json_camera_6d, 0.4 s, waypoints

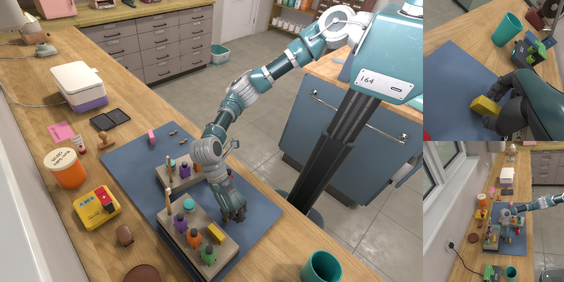R 59 214 707, -5 72 69, 69 53 -49, 30, tips 15 24 124, 23 70 126, 6 70 125, -10 40 66, -21 39 60. Camera 696, 6 -71 -70
{"arm": {"position": [0.059, 0.214, 0.707], "rotation": [0.718, -0.455, 0.526, 0.694, 0.527, -0.491], "gripper": 0.030, "thumb": [0.015, 0.024, 0.124], "index": [0.023, 0.070, 0.126], "middle": [0.006, 0.070, 0.125], "ring": [-0.010, 0.040, 0.066], "little": [-0.021, 0.039, 0.060]}}

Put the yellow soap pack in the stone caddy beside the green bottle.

{"arm": {"position": [0.059, 0.217, 0.710], "rotation": [0.718, -0.455, 0.527, 0.694, 0.527, -0.490], "gripper": 0.029, "thumb": [0.015, 0.025, 0.124], "index": [0.023, 0.068, 0.125], "middle": [0.006, 0.069, 0.125], "ring": [-0.010, 0.040, 0.066], "little": [-0.022, 0.039, 0.060]}}
